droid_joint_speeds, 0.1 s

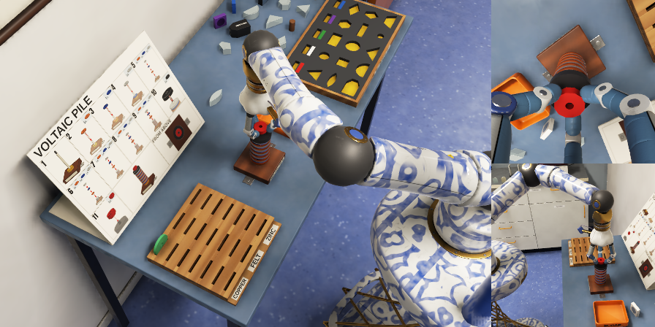R joints -61 64 -79 93 -116 -78 111, 542 132 145, 1 -1 -100, 73 68 0, 24, tips 0 -22 146, 15 8 146, -19 11 146. Torso joints 571. Base. Camera -32 725 1171, 42 -40 -82, -69 -72 0

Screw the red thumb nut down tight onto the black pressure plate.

[-0.01, 0.24, -0.21, -0.10, 0.15, -0.19, 2.05, 0.93, 0.000, 0.000, 0.000, 0.000, 0.000, 0.000, 0.000, 0.000, 0.000, 0.000, 0.000, 0.000, 0.00]
